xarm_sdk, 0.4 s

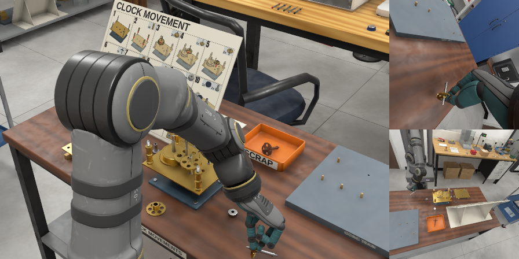R 365 -22 53, -20 7 -98, 29 -95 -13, 0, tips 12 33 104, 15 42 105, 5 37 55. Base. Camera -143 -296 702, 63 52 -57, 63 -78 -1
arm.set_servo_cartesian([364.9, -21.8, 52.7, -172.6, 9.6, 18.1])
arm.set_gripper_position(0)
arm.move_thumb(12.3, 32.9, 104.3)
arm.move_index(15.5, 42.0, 105.3)
arm.move_middle(5.5, 36.8, 55.2)
base.move(0.0, 0.0, 0.0)

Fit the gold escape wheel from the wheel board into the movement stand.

arm.set_servo_cartesian([364.5, -21.4, 100.3, -172.6, 9.7, 18.1])
arm.move_thumb(13.7, 43.2, 100.6)
arm.move_index(16.1, 32.3, 101.6)
arm.move_middle(5.5, 36.8, 53.5)
base.move(-0.1, -0.1, 0.0)
